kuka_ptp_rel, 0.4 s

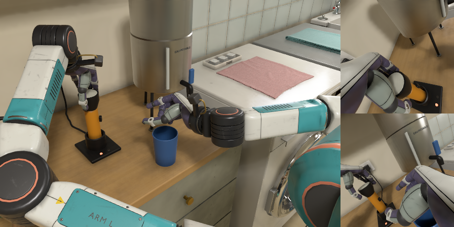R joints 114 -6 -89 98 -155 56 -24, 485 369 169, 6 93 -36, 99 -2 11, 26, tips 15 17 122, 15 78 123, 7 37 87, -8 31 78, -18 32 70. L joints -21 103 60 78 97 -79 -1, 544 541 173, -1 0 -100, -100 0 1, 67, tips 15 -6 122, 21 -89 123, 4 -88 123, -12 -88 120, -27 -89 104. Torso joints 196. Camera -166 275 581, 84 5 -53, 6 -100 0

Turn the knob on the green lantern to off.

L: PTP_REL {A1 0.62, A2 1.15, A3 0.19, A4 -1.37, A5 0.58, A6 -0.96, A7 -0.35}
L: GRIP(66.6)
